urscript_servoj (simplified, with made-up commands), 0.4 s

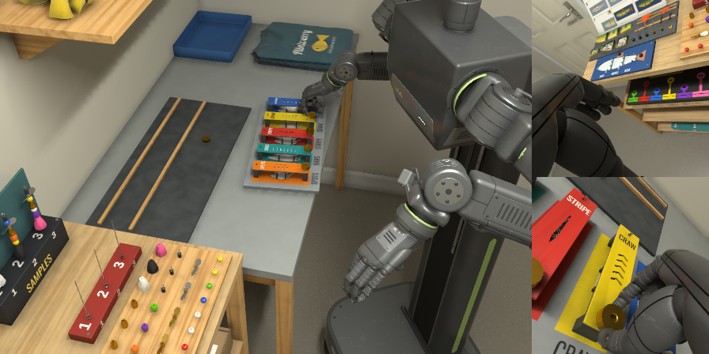R joints -52 7 43 123 35 -47 4, 176 -467 887, 0 1 -100, 84 -54 0, 10, tips 12 23 104, 13 54 105, 6 36 54, -8 34 48, -18 34 44. L joints 116 104 -101 136 -109 77 -137, 379 390 1194, 0 0 -100, -99 -17 0, 81, tips 13 10 103, 18 -89 104, 3 -90 105, -11 -90 102, -24 -88 86. Torso joints 862. Base. Camera 698 927 1963, -19 -72 -67, -96 27 -2
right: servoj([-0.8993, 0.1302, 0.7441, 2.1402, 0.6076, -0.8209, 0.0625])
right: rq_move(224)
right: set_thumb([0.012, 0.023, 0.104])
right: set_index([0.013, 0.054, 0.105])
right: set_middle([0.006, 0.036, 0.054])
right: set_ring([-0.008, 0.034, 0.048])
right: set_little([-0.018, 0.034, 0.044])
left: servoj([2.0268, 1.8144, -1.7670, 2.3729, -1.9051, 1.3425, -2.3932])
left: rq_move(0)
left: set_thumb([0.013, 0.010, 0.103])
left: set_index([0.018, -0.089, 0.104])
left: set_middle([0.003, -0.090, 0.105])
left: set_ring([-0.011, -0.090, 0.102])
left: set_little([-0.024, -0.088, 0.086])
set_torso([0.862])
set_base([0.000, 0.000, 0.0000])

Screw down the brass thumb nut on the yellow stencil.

right: servoj([-0.7347, -0.0458, 0.7534, 2.2181, 0.1805, -1.0193, 0.4866])
right: rq_move(255)
right: set_index([0.014, 0.054, 0.105])
right: set_ring([-0.007, 0.034, 0.049])
right: set_little([-0.018, 0.034, 0.043])
left: servoj([2.0288, 1.8149, -1.7637, 2.3730, -1.9010, 1.3454, -2.3946])
set_torso([0.861])
set_base([0.000, 0.000, 0.0001])
